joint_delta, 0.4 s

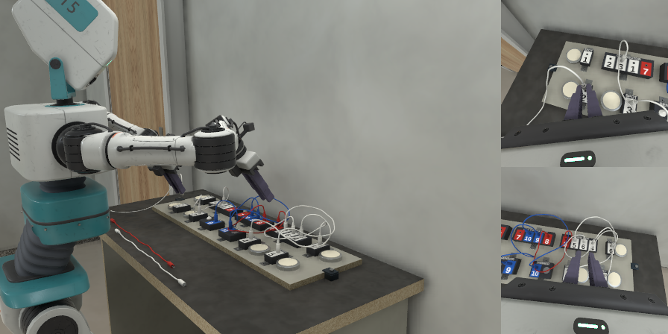R joints 92 55 -90 116 60 -75 65, 554 -234 180, 58 -1 -82, 0 -100 2, 18. L joints 97 52 -111 121 50 -78 100, 514 269 104, 52 22 -82, 39 -92 -1, 11. Torso joints 355. Base. Camera -234 -1322 554, 55 81 -21, 82 -56 -3

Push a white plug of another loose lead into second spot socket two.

L465494488491456515520490 B500500500
